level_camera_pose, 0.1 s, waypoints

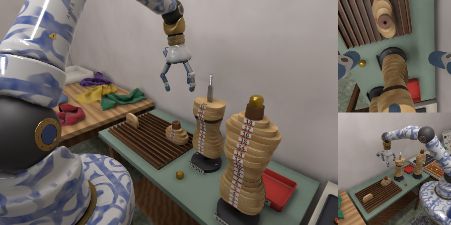R 43 235 707, 13 99 -5, 99 -13 1, 96, tips 0 -56 147, 48 28 147, -48 28 146. Base. Camera 1275, -2 44 90, 100 4 0
R511559427513599495599487501096t500500500i500500500m500500500 B500500500

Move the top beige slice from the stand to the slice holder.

R512554423515598491598484485096
